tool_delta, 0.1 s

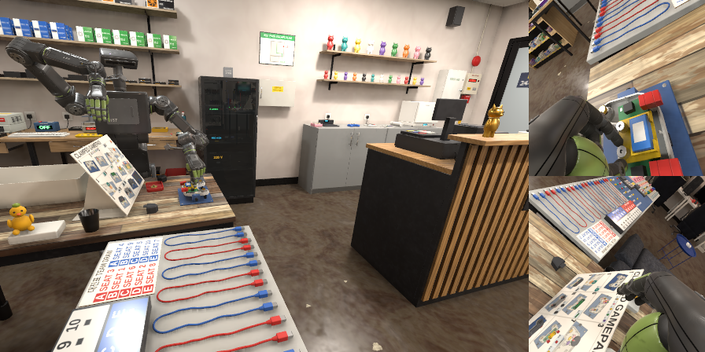R -710 137 1131, 0 100 0, 41 0 -91, 96, tips 15 -12 123, 21 106 124, 4 106 125, -13 107 122, -28 104 102. L -331 439 1150, 0 100 0, -64 0 77, 5, tips 10 -33 123, 16 -62 125, 6 -44 64, -10 -41 57, -22 -42 52. Base. Camera 1244, 1 32 95, 100 -4 0

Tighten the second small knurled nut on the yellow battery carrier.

R500500500 L500500499500500500502t504502501i500500501m500500507r500501504l500501503 B500500500
